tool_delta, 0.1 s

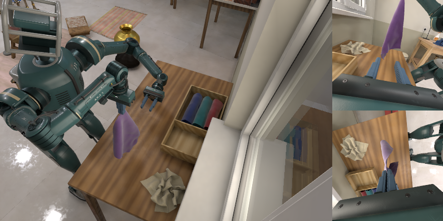R -138 740 624, 0 100 0, -92 0 38, 2. L -46 940 822, -38 16 -91, -92 0 39, 40. Base. Camera 1102, 5 76 65, 100 -6 0

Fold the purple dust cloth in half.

R500500500500500500501 B500500500
